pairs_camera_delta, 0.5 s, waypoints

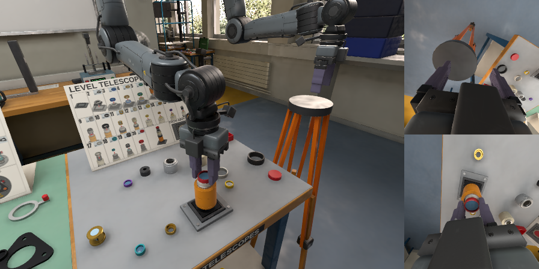R 7 94 477, 3 88 48, -84 -23 49, 35. L 391 -163 667, 4 88 48, -68 38 -63, 94. Base. Camera 1272, -4 -88 -48

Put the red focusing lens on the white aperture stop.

R: position x=+0 y=+2 z=+1 grip=+11 | L: position x=+0 y=+0 z=+0
